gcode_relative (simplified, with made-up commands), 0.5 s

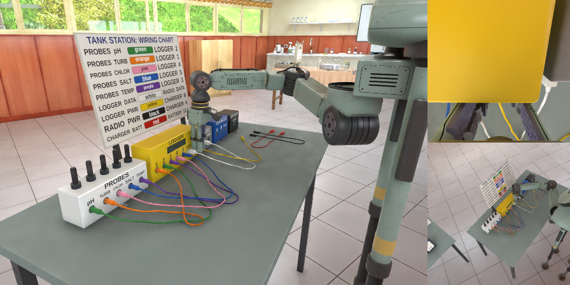R 732 -54 53, 4 0 -100, 0 -100 0, 25. Base. Camera 199 833 436, 44 -83 -34, -88 -47 0

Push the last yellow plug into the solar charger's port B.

G91 G1 X-24.7 Y-30.1 Z31.7 A0.1 B0.8 C-6.0 S55.8
